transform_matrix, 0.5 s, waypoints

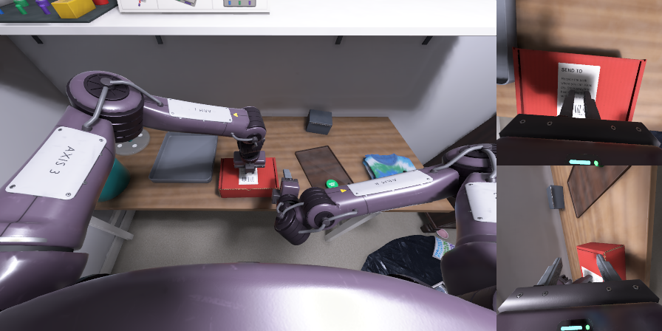R 425 -126 160, 86 -10 -50, -49 6 -87, 66. L 516 -4 92, 14 0 -99, 2 -100 0, 17. Base. Head 0 54. Camera 128 -1 676, 58 0 -82, 0 -100 0
right matrix: -0.121 -0.493 0.862 0.425 -0.993 0.064 -0.103 -0.126 -0.004 -0.868 -0.497 0.160; gripper: 0.066
left matrix: 0.990 0.020 0.143 0.516 0.020 -1.000 0.003 -0.004 0.143 0.000 -0.990 0.092; gripper: 0.017
base: 0.000 0.000 0.000
head: 0.002 0.949

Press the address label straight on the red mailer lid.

right matrix: -0.121 -0.494 0.861 0.425 -0.993 0.064 -0.103 -0.126 -0.004 -0.867 -0.498 0.160
left matrix: 0.990 0.019 0.139 0.487 0.019 -1.000 0.006 -0.005 0.140 -0.003 -0.990 0.088; gripper: 0.018
base: 0.001 0.000 0.000
head: 0.000 0.949
